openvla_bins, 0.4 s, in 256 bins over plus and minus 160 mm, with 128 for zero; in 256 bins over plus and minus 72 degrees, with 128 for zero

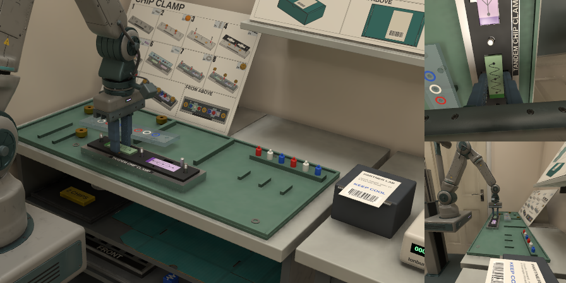R -197 5 1354, -4 91 42, -57 33 -76, 24. Camera 620, 4 -91 -42

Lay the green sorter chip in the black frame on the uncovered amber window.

129 128 129 128 128 128 91
